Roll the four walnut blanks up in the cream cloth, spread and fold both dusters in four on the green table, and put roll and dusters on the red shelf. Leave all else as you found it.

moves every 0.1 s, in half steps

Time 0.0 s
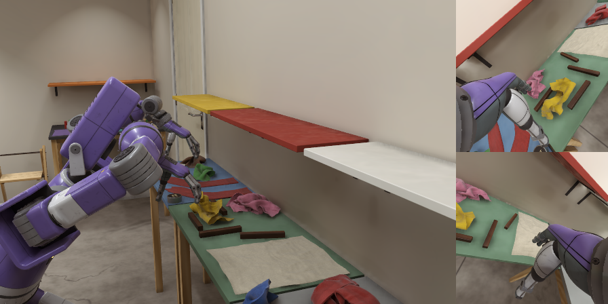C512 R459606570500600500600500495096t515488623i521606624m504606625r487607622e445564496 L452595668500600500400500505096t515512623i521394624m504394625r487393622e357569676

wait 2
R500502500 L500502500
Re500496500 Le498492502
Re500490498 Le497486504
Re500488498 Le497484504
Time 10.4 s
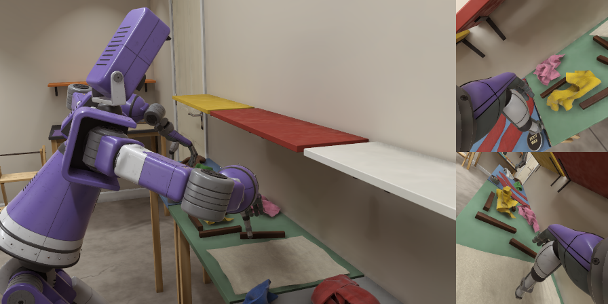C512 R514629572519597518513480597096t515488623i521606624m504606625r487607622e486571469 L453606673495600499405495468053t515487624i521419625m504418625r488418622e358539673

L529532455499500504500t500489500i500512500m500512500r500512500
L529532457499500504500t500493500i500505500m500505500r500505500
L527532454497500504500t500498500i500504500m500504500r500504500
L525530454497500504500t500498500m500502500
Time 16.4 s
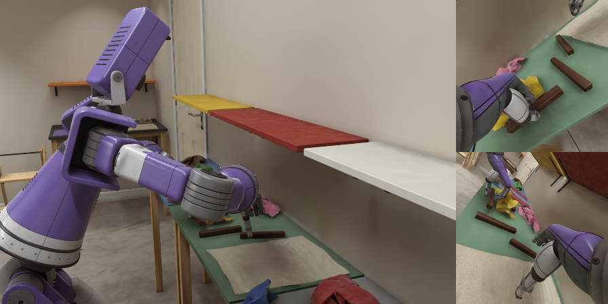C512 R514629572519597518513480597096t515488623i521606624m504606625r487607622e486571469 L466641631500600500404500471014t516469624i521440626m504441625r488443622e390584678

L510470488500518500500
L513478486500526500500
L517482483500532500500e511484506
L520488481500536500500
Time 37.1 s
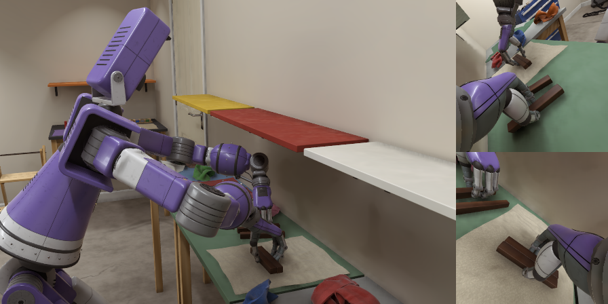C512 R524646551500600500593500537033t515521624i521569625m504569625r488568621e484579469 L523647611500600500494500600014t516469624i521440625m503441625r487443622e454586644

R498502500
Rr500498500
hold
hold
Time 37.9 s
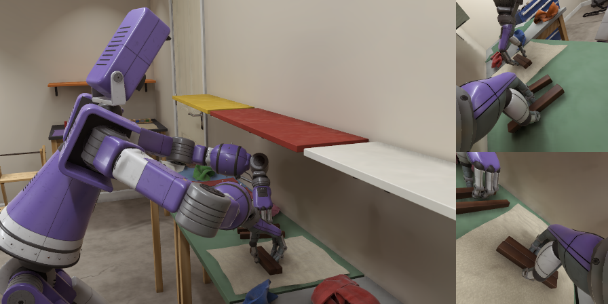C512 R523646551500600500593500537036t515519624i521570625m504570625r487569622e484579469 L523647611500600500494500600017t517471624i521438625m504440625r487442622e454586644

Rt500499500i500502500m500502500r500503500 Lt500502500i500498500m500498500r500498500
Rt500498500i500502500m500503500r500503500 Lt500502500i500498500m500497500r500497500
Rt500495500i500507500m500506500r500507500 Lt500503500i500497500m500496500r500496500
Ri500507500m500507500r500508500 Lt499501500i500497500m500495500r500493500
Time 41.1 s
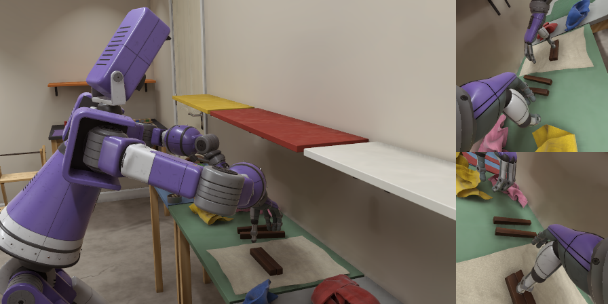C512 R523636571501600500556500583090t515494625i521600626m504599625r487600621e492572480 L497629625498600501418498558030t515475624i521431625m504431625r487430622e415576678

R500500541500470500500 L469492512501466506500
R500500545502470500500 L470492511503466507500
R499502547500470500500 L470492511502466509500
R501502547500470500500 L470492511502468509500
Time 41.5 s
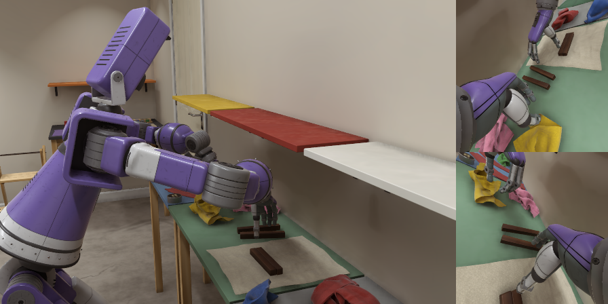C512 R523636581500600500536500593090t515494625i521600626m504599625r487600621e496572488 L490627628493600501407493536030t515475624i521431625m504431625r487430622e410575679

R503504549500468500500 L470492511503468507500
R503506551500468500500 L470492511501468506500
R502504553500470500500 L471492511501466506500
R502506553500470500500 L471492511503466507500
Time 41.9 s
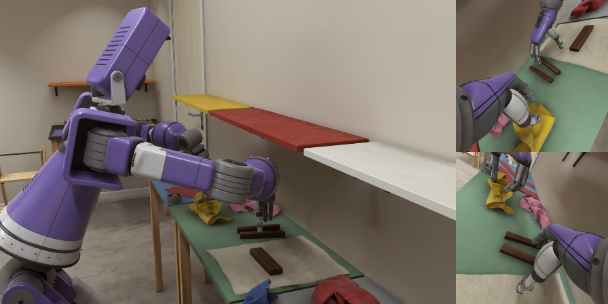C512 R523637593500600500511500599090t515494625i521600626m504599625r487600621e499573499 L483625630488599499401488509030t515475624i521431625m504431625r487430622e406574680

R502506553500470498500e508508565 L470492511502468509500
R502506553500470498500e506508566 L470494511502468509500
R504502543500476498500 L476494510501474506500
R502504533500482500500 L482496507501482504500
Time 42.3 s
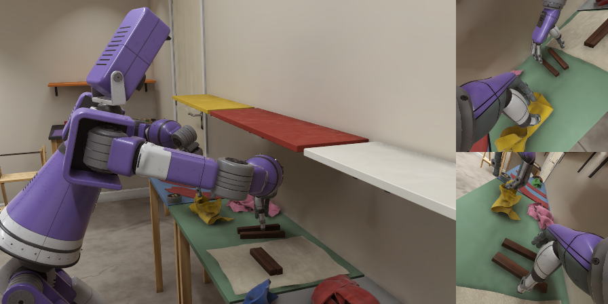C512 R523638602500600500493500600090t515494625i521600626m504599625r487600621e500575512 L477624632484599498402483490030t515475624i521431625m504431625r487430622e404573681

R501500516500490500500 L491496502502490502500
hold
hold
hold
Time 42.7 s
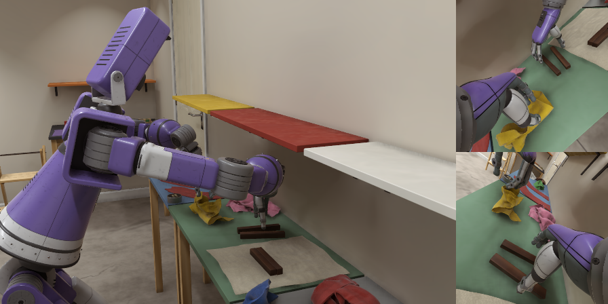C512 R523638604500600500489500599090t515494625i521600626m504599625r487600621e499576515 L476623632483598498403483485030t515475624i521431625m504431625r487430622e404573681

R500506500
R500510500
R500516500500498500500
R500518500
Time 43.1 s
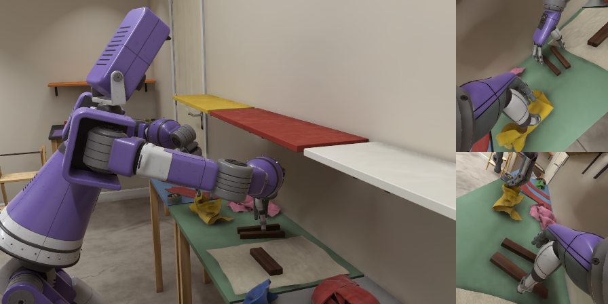C512 R523640604500600500488500599090t515494625i521600626m504599625r487600621e499577515 L476623632483598498403483485030t515475624i521431625m504431625r487430622e404573681

R498522502
R500520502
R500520500
R500520500500498500500
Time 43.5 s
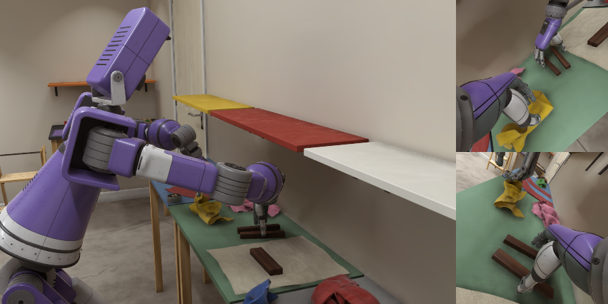C512 R523645604500600500488500599090t515494625i521600626m504599625r487600621e498580516 L476623632483598498403483485030t515475624i521431625m504431625r487430622e404573681

R500516500
R500512500
hold
hold
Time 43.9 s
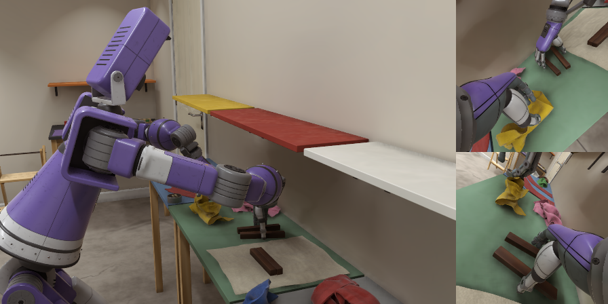C512 R523647604500600500487500599090t515494625i521600626m504599625r487600621e498581517 L476623632483598498403483485030t515475624i521431625m504431625r487430622e404573681

R500500500
hold
Rt500502500i500498500m500497500r500496500
Rt500508500i500492500m500491500r500491500
Rt500511500i500489500m500488500r500487500
Rt500510500i500490500m500488500r500487500
Rt500510500i500490500m500488500r500487500
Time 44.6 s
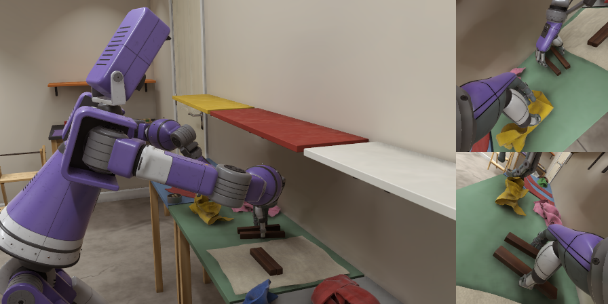C512 R523647604500600500487500599071t515503625i521590626m504589625r487589621e498581517 L476623632483598498403483485030t515475624i521431625m504431625r487430622e404573681

Rt500510500i500489500m500488500r500488500
Rt500510500i500489500m500488500r500488500
Rt500509500i500489500m500488500r500489500
Rt500509500m500495500r500495500
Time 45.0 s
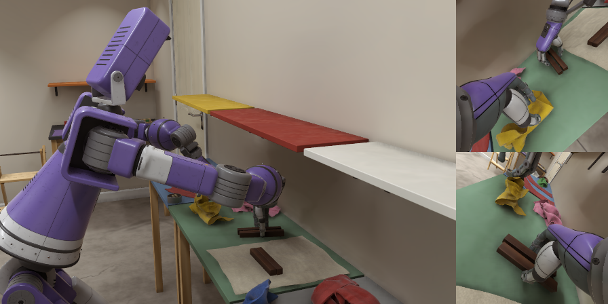C512 R523647604500600500487500599046t515515625i521577626m504574625r487574621e498581517 L476623632483598498403483485030t515475624i521431625m504431625r487430622e404573681

Rt500510500i500494500m500495500r500496500
Rt500502499i500497499m500498499r500496500
Rt500505498i500494498m500496499r500495500
Rt501512497i500491498m500495499
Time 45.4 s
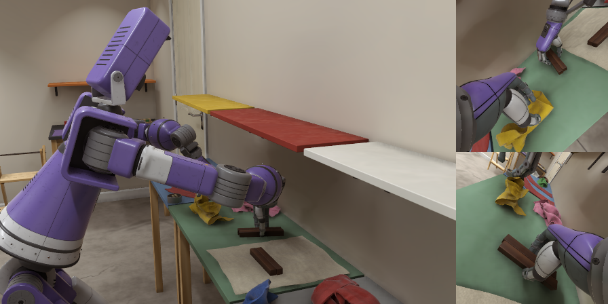C512 R523647604500600500487500599035t515519624i521570625m504569625r487567621e498581517 L476623632483598498403483485030t515475624i521431625m504431625r487430622e404573681

Rt501517496i500491498m500495499r500499500
Rm500496499r501498500
Rt500518496i500490498m500494498
Rt500517497
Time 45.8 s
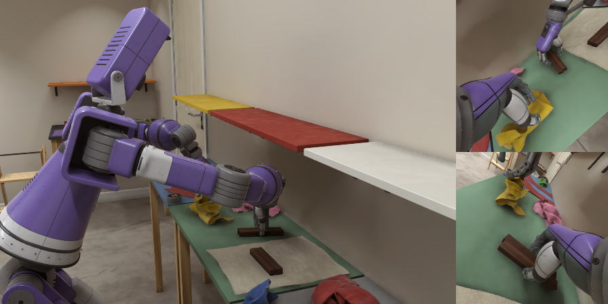C512 R523647604500600500487500599033t516521624i521569625m504568625r488567622e498581517 L476623632483598498403483485030t515475624i521431625m504431625r487430622e404573681

Rr500497499
hold
hold
R500500500
Rt500518496
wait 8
Rm501495499
hold
hold
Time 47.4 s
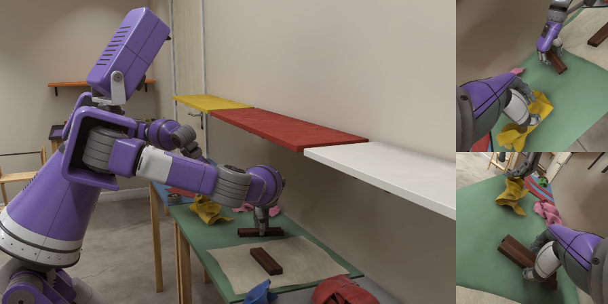C512 R523647604500600500487500599033t516520624i521569625m505568625r487566622e498581517 L476623632483598498403483485030t515475624i521431625m504431625r487430622e404573681

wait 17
Ri499491498r500497499
hold
Rm500494498
Ri500491498
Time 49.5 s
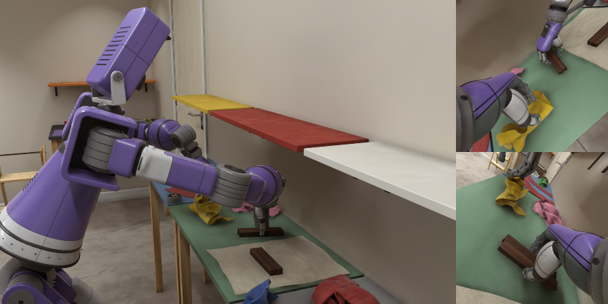C512 R523647604500600500487500599033t516520624i521569625m504567625r487566622e498581517 L476623632483598498403483485030t515475624i521431625m504431625r487430622e404573681

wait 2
R498492500
R498484498500502500500
R499474496500504500500
R498468491500504500500e508476481
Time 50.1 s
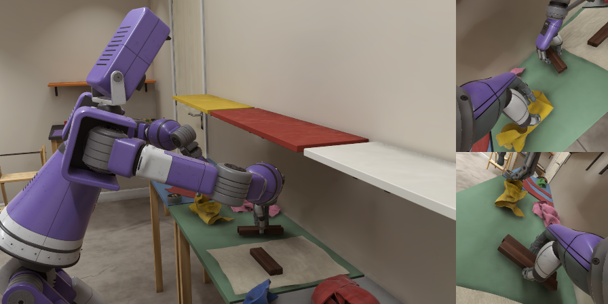C512 R523645604500600500488500599033t516520624i521569625m504567625r487566622e498580515 L476623632483598498403483485030t515475624i521431625m504431625r487430622e404573681

R496468487500508500500t500517496e507472473
R498472479500514500500
R498478469500520500500
R498482459500526500500
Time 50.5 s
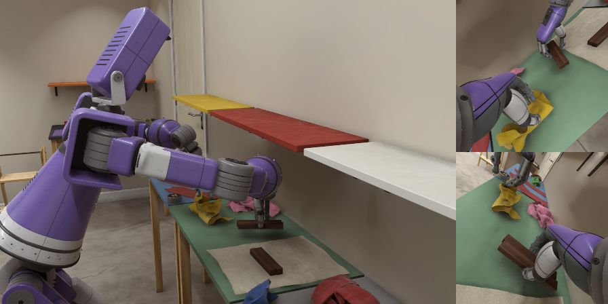C512 R522638600501600500498500600033t516520624i521569625m504567625r487566622e500574508 L476623632483598498403483485030t515475624i521431625m504431625r487430622e404573681

R497486451500530500500
R497490449500532500500
R498492445500534502500
R498490445502536502500e488482443
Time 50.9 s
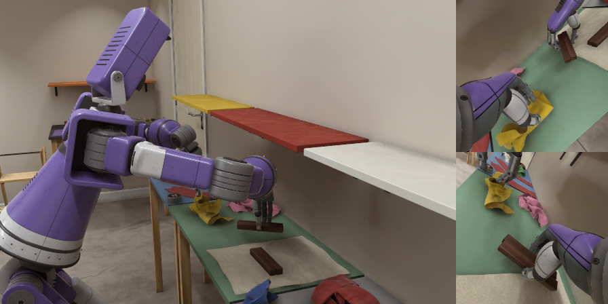C512 R522636589501600500521500598033t516520624i521569625m504567625r487566622e498571496 L476623632483598498403483485030t515475624i521431625m504431625r487430622e404573681

R498490445500536500500
R498492447500534500500
R500494447500534502500
R499494449500536502500
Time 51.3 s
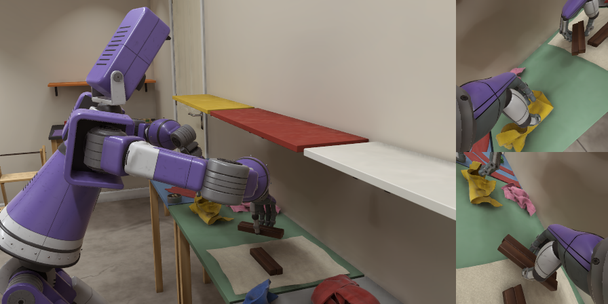C512 R522634577500600500546500589033t516520624i521569625m504567625r487566622e495569484 L476623632483598498403483485030t515475624i521431625m504431625r487430622e404573681

R501498449500536500500
R501500449500534500500t499517496
R501500449500534500500
R503502454500534500500
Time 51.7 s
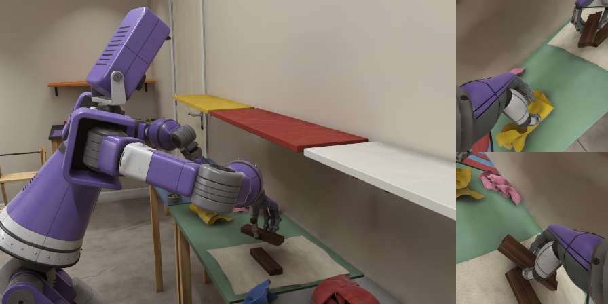C512 R522634566500600500567499574033t516520624i521569625m504567625r487566622e490570476 L476623632483598498403483485030t515475624i521431625m504431625r487430622e404573681

R503504454500536500500
R503506452500536502500e484498475
R503506454500532502500
R504506458500530500500
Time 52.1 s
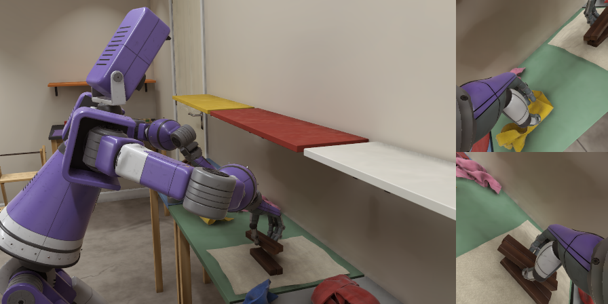C512 R523635557500600501583500555033t515520624i521569625m504567625r487566622e487571470 L476623632483598498403483485030t515475624i521431625m504431625r487430622e404573681

R503508464498526500500
R503512474498520500500
R501518486500510500500
R499520494500504500500
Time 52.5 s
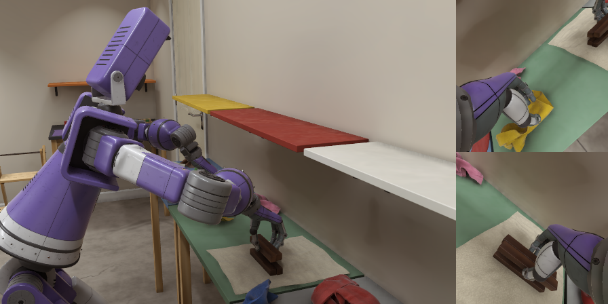C512 R523637551500600500591500542033t515520624i521569625m504567625r487566622e485572468 L476623632483598498403483485030t515475624i521431625m504431625r487430622e404573681

R500518498
R500514500
hold
hold
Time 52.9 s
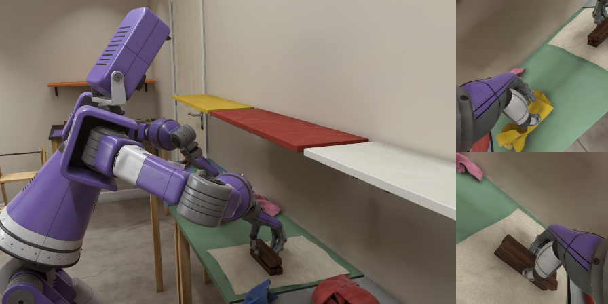C512 R523640550500600500591500542033t515520624i521569625m504567625r487566622e485574468 L476623632483598498403483485030t515475624i521431625m504431625r487430622e404573681

hold
R500504500
R502508500
R502510500r501497499
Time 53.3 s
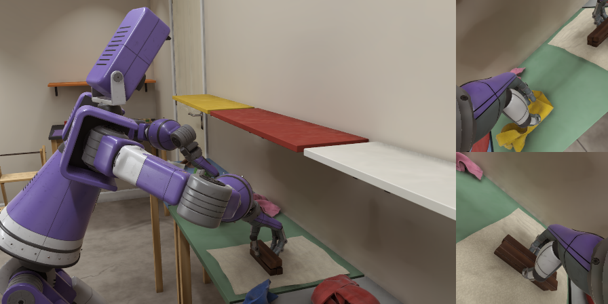C512 R524641550500600500591500542033t515520624i521569625m504567625r487566622e485574468 L476623632483598498403483485030t515475624i521431625m504431625r487430622e404573681

R500508500
Rt500517497
R500502502
hold
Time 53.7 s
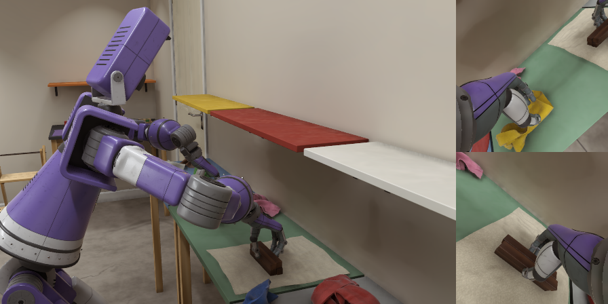C512 R524642551500600500591500542033t515520624i521569625m504567625r488566621e485575468 L476623632483598498403483485030t515475624i521431625m504431625r487430622e404573681

R500500500i500492498
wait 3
Rt500509499i500496499m500497499r500498499
Rt501500500i499500500m500499500r500499500
Rt500499500i500501500m500501500r500501500
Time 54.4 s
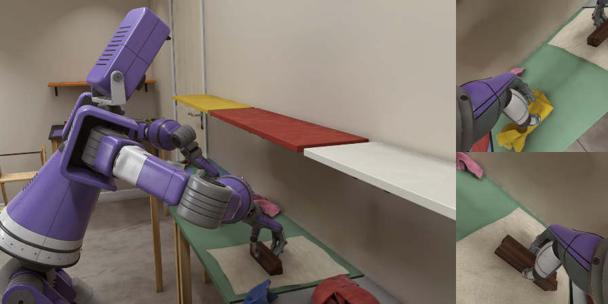C512 R524642551500600500591500542034t516519625i521569625m504567625r488566621e485575468 L476623632483598498403483485030t515475624i521431625m504431625r487430622e404573681

Rt500499500i500502500m500502500r500502500
Rt500499500i500502500m500503500r500503500
Rt500498500i500503500m500503500r500503500
Rt499495500i500507500m500509500r500511500
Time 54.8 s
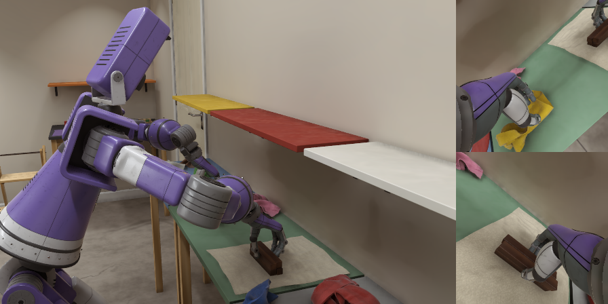C512 R524642551500600500591500542039t516517625i521572625m504570625r488569621e485575468 L476623632483598498403483485030t515475624i521431625m504431625r487430622e404573681

Rt499496500
Rt500499500
Rt500501500i500502500
hold
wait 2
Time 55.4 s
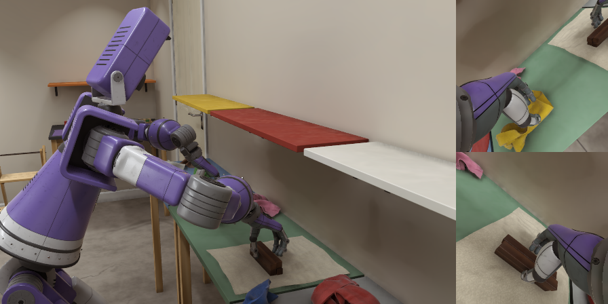C512 R524642551500600500591500542048t515515625i521578625m504578625r488579621e485575468 L476623632483598498403483485030t515475624i521431625m504431625r487430622e404573681

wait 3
R500494500t500503500i500499500m500499500r500497500 L502502490500502500500t500506500i500495500m500495500r500494500
R500488500t500509499i500496500m500498500 L504504478498504498500i500494500m500494500
R498480498t500503500i500499500m500499500 L506506467498506498500
R498476498t500508498i500495499m500497499 L508508457500508498500
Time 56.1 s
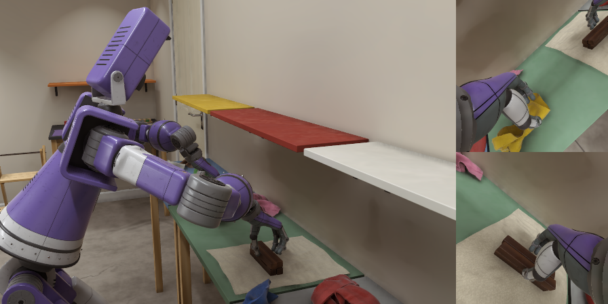C512 R523640550500600500591500542041t515520624i521576625m504577625r488576621e484574468 L477624628484599497402484488040t515480624i521425625m504425625r487425622e407574680

R499476496500498500500t500498500i500499500m500498500 L509508453500510498500t500501500e537514489
R497476493500496502500m500499500 L511508451501510496500e539512487
R492478486500494502500 L511506451501510496500
R492482480500492502500 L511506451499508496500
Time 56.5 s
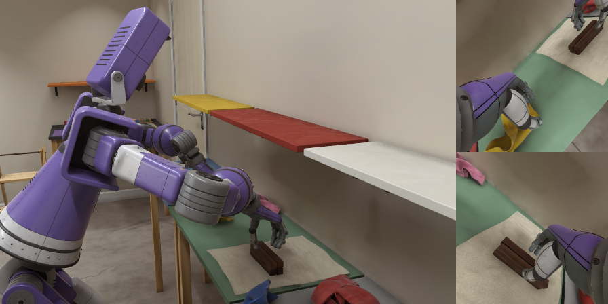C512 R523635549500600500590500544041t515519624i521575625m504575625r488576621e483571465 L479625618486599499401486495042t515481624i521425625m504425625r487425622e415578677

R488486475500490502500 L509506453498508498500
R486490469498490502500 L509508451500510498500
R482494464498488502500 L511508451501510496500
R481494462497486504500 L511508451499510496500
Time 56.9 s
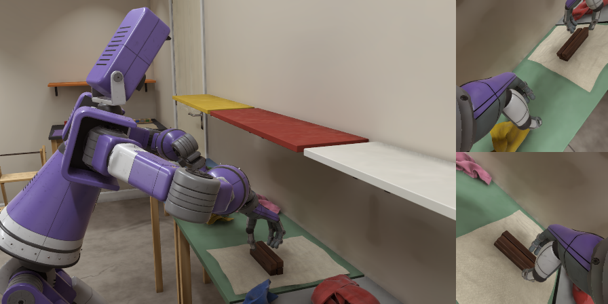C512 R520633542499600499586502551041t515519624i521575625m504575625r488576621e478568459 L481627608488599500401488501042t515481624i521425625m504425625r487425622e423582673

R481494460497486504500 L509508451499510496500
R481494462499486504500 L509508453500508498500
R481496462499486504500 L509510451501508496500
R483500462498486502500 L509510451499510496500e531514473
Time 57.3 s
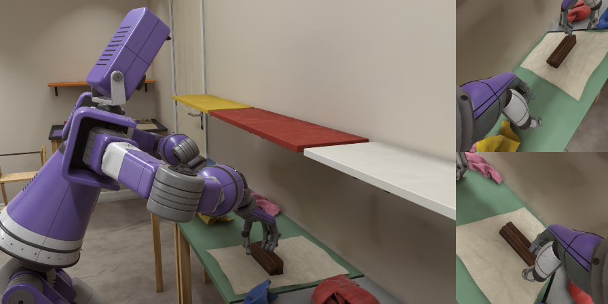C512 R516631535497600497581504559041t515519624i521575625m504575625r488576621e471564452 L483628599490599501401490507042t515481624i521425625m504425625r487425622e430587667

R483504462500484502500 L510512449499510496500e531512473
R481508462500484500500 L512514449499510496500
R481512462502484498500 L510516447499512496500
R480516464502482498500 L508516447499512494500
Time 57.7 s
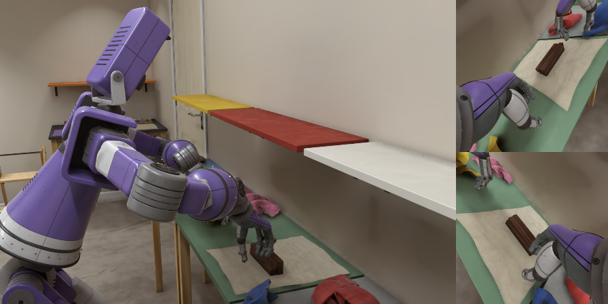C512 R512633526497600497573504569041t515518624i521575625m504575625r488576621e463562447 L486632587493600501402493516042t515481624i521425625m504425625r487425622e437590661

R482518464502482498500 L508518447499510494500
R484522468503482496500 L508520447499510494500
R485524473503484496500 L508520449499510496500
R488524477502488498500 L507520450499510496500e520514469
